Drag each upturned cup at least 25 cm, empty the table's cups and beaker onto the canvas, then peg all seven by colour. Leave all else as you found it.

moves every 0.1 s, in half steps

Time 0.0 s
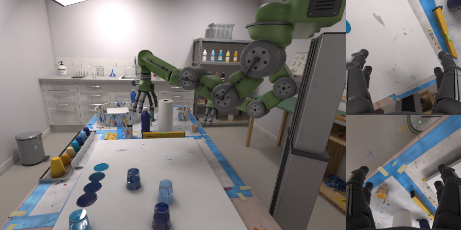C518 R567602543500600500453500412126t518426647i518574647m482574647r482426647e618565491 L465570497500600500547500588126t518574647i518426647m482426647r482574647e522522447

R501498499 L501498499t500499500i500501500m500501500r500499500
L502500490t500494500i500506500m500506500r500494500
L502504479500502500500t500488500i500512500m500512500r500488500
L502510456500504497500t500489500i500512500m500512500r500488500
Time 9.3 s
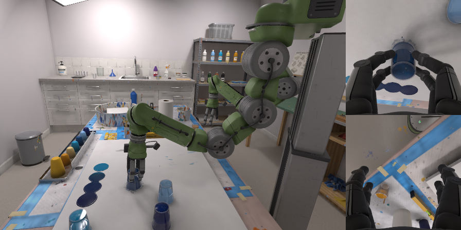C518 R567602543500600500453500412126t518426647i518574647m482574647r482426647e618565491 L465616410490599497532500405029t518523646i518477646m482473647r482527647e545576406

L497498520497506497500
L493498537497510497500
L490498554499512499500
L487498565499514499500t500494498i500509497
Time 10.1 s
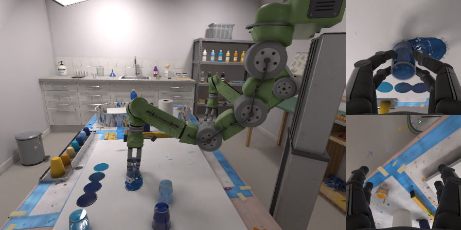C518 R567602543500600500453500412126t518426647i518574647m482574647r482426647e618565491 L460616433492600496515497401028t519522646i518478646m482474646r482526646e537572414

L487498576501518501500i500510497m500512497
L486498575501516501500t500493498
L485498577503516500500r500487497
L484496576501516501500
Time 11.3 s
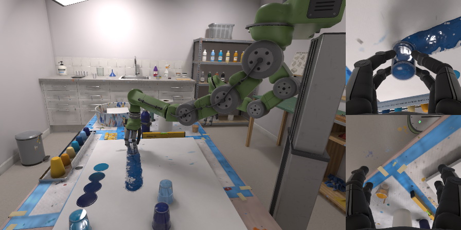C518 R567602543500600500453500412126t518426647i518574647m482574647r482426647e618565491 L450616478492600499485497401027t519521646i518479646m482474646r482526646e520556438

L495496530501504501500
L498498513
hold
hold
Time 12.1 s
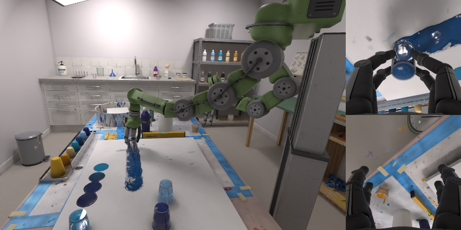C518 R567602543500600500453500412126t518426647i518574647m482574647r482426647e618565491 L449616484491600499481498402027t519521646i518479646m482474646r482526646e518553441

hold
hold
hold
hold
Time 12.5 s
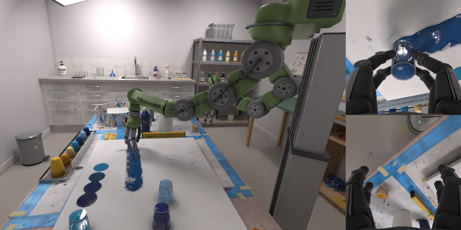C518 R567602543500600500453500412126t518426647i518574647m482574647r482426647e618565491 L449616484491600499481498402027t519521646i518479646m482474646r482526646e518553441

hold
Lt499495498i500508498m500509498r500490498
Lt500498500i500502500m500503500r500497500
Lt500501500i500499500m500499500r500501500
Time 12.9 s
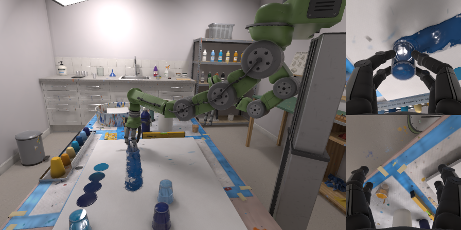C518 R567602543500600500453500412126t518426647i518574647m482574647r482426647e618565491 L449616484491600499481498402028t519522646i518478646m482474647r482527647e518553441

L501496499t500501500i500499500m500499500r500501500
L501482499t500502500i500498500m500498500r500502500
L502466496t500502500i500498500m500498500r500502500
L502450484501496501500t500508500i500493500m500494500r500506500
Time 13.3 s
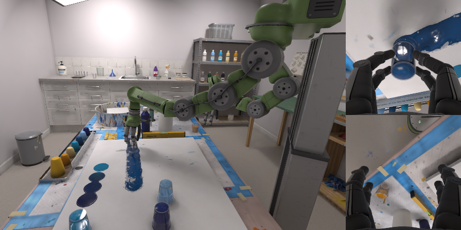C518 R567602543500600500453500412126t518426647i518574647m482574647r482426647e618565491 L448612484491600500481498402032t519524647i518476646m482471647r482529647e518553441

L501446466500492500500t500513500i500487500m500489500r500511500
L497458433500486503500t500513500i500487500m500489500r500511500
L494478404498482504500m500494500r500506500
L494494384497478506500
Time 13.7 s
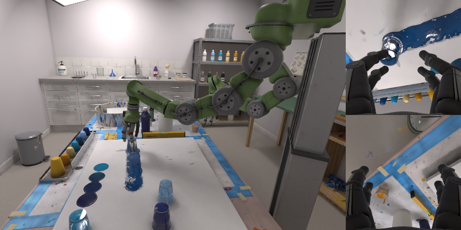C518 R567602543500600500453500412126t518426647i518574647m482574647r482426647e618565491 L448604472489599499490498401059t519538647i518463646m482461647r482539647e520557434

L493496380497476506500
L496498380497474506500
L494496381497474506500
L493496380497474506500
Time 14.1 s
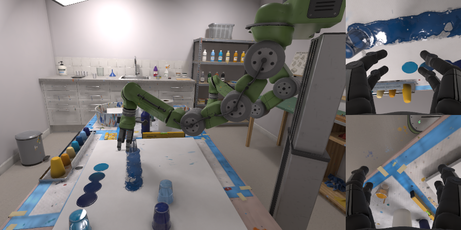C518 R567602543500600500453500412126t518426647i518574647m482574647r482426647e618565491 L446603448485599496508497400061t519539647i518462646m482461647r482539647e524563423

L493496380497476506500
L494496381497476506500
L494496381498474507500
L493496382498474507500
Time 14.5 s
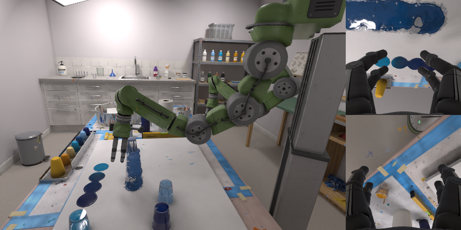C518 R567602543500600500453500412126t518426647i518574647m482574647r482426647e618565491 L444603423482598492525497403061t519539647i518462646m482461647r482539647e527566413

L493496382497476506500
L494496384497476506500
L494496384497476506500
L494496384498476507500
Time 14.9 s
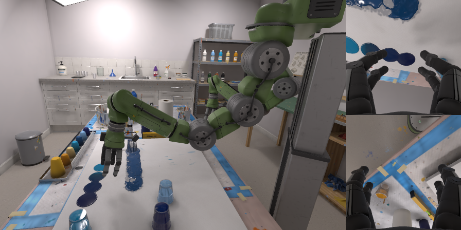C518 R567602543500600500453500412126t518426647i518574647m482574647r482426647e618565491 L443602399480597488542497409061t519539647i518462646m482461647r482539647e528568405

L493494382498474507500
L494496384497474506500
L494496384497476506500
L494494390498478507500
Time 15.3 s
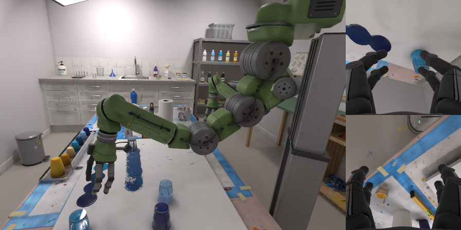C518 R567602543500600500453500412126t518426647i518574647m482574647r482426647e618565491 L441602374478596483557499418061t519539647i518462646m482461647r482539647e526567396

L495494399498478507500
L498494422497482506500
L500496450497490503500
L501498477499496501500
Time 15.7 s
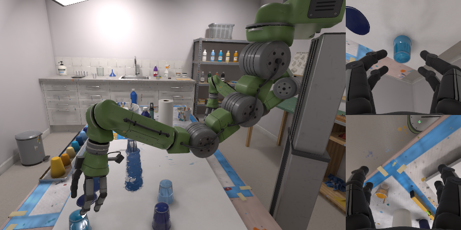C518 R567602543500600500453500412126t518426647i518574647m482574647r482426647e618565491 L440601358477595480567500426061t519539647i518462646m482461647r482539647e525566390

hold
hold
hold
hold
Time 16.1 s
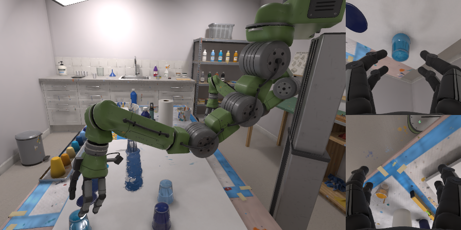C518 R567602543500600500453500412126t518426647i518574647m482574647r482426647e618565491 L440601357477595480567500426061t519539647i518462646m482461647r482539647e524565390

hold
L503496503
hold
L503498503
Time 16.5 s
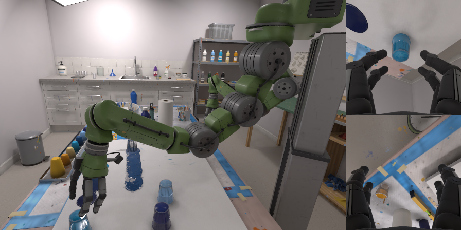C518 R567602543500600500453500412126t518426647i518574647m482574647r482426647e618565491 L440601357477595480567500426061t519539647i518462646m482461647r482539647e525565390

hold
hold
L492522500t500497500i500503500m500503500r500497500
L480548497t500495500i500505500m500505500r500495500
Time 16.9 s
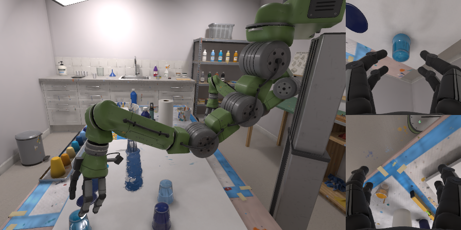C518 R567602543500600500453500412126t518426647i518574647m482574647r482426647e618565491 L439602357477595480567500426060t519538647i518462646m482461647r482539647e524566390

L479562492m500505500
L483558491499500501500i500504500m500504500r500496500
L492544491t500493499i500509499m500509499r500490499
L497528494t500499500i500501500m500501500r500499500
